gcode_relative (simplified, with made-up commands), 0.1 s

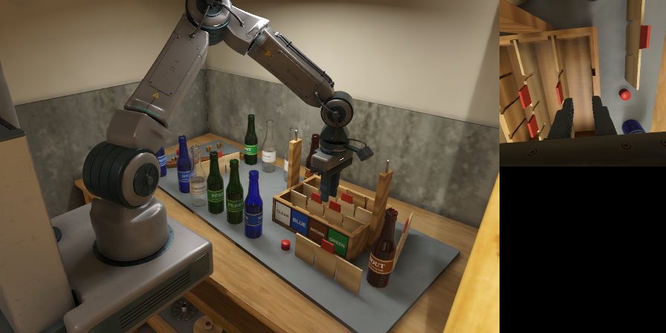R 483 -221 1010, 1 0 -100, -100 8 -1, 24. Base. Camera -243 -594 1477, 67 59 -44, 66 -75 0

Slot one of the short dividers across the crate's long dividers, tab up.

G91 G1 X-22.1 Y-15.0 Z6.5 A0.0 B0.0 C0.0 S34.4
